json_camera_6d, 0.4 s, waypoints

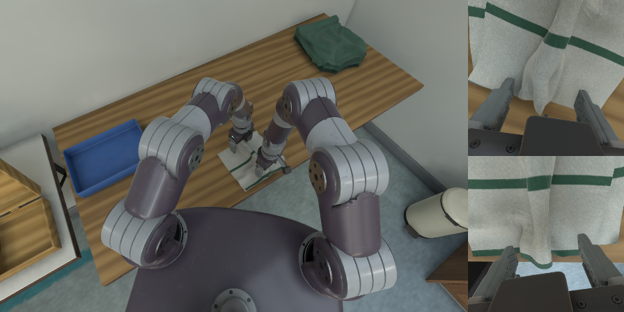R 131 46 921, 0 47 88, 72 -61 33, 83. L 30 -54 974, 1 46 89, -72 62 -32, 83. Base. Head 8 62. Camera 878, 0 -47 -88
{"right": {"position": [0.131, 0.046, 0.921], "rotation": [-0.696, -0.632, 0.341, 0.718, -0.615, 0.328], "gripper": 0.083}, "left": {"position": [0.030, -0.054, 0.974], "rotation": [0.697, 0.633, -0.337, -0.717, 0.620, -0.318], "gripper": 0.083}, "base": [0.000, 0.000, 0.000], "head": [0.141, 1.082]}

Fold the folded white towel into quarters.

{"right": {"position": [0.142, 0.022, 0.908], "rotation": [-0.859, -0.450, 0.243, 0.512, -0.758, 0.405], "gripper": 0.083}, "left": {"position": [0.016, -0.050, 0.946], "rotation": [0.860, 0.449, -0.243, -0.511, 0.763, -0.396], "gripper": 0.083}, "base": [0.000, 0.000, 0.000], "head": [0.147, 1.081]}
